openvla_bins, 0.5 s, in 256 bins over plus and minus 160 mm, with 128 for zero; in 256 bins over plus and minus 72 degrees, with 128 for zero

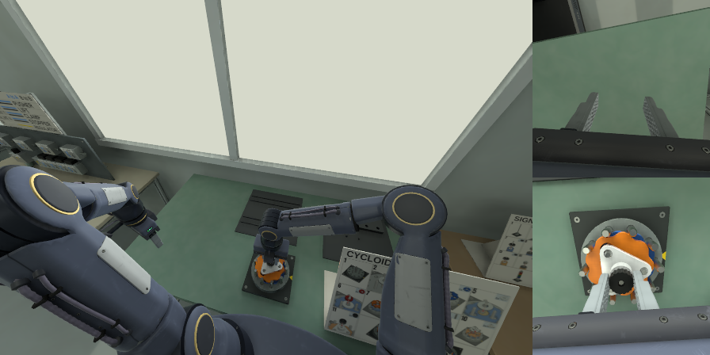R 17 301 647, 0 76 65, 98 14 -16, 31. L -405 221 634, 0 76 65, -87 -32 37, 60. Base. Camera 762, 0 -76 -65

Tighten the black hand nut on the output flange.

128 127 128 128 207 197 0 128 128 128 128 128 128 138 128 128 128
